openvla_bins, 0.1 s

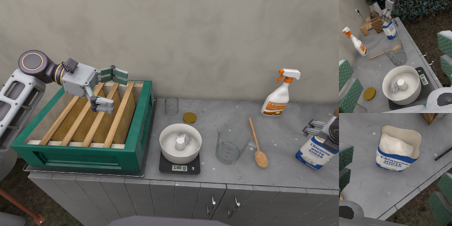R 535 96 579, 48 32 82, 62 54 -57, 112. L -144 -61 512, 95 29 11, -15 75 -64, 112. Camera 1464, 0 -73 -68

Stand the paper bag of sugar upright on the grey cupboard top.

done
